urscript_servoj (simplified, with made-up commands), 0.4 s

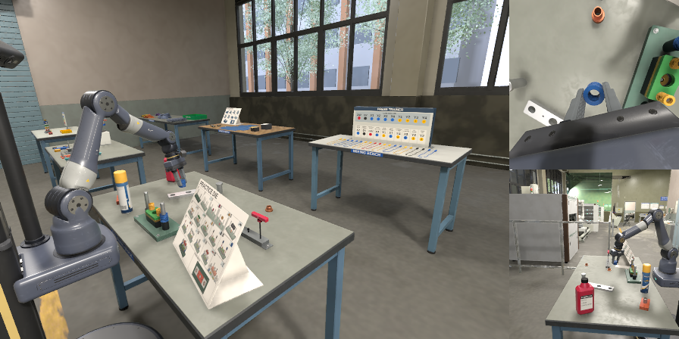R joints -18 33 83 -16 61 -95, 529 94 153, 13 -21 -97, -87 -50 -1, 33. Torso joints 471. Base. Camera -31 -1090 580, 63 72 -29, 75 -67 -4
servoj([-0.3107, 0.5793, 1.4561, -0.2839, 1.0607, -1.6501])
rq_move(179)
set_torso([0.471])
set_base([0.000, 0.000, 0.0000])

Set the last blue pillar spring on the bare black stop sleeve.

servoj([-0.4350, 0.3545, 1.6892, -0.2818, 1.0900, -1.5292])
rq_move(197)
set_base([0.000, 0.000, 0.0001])
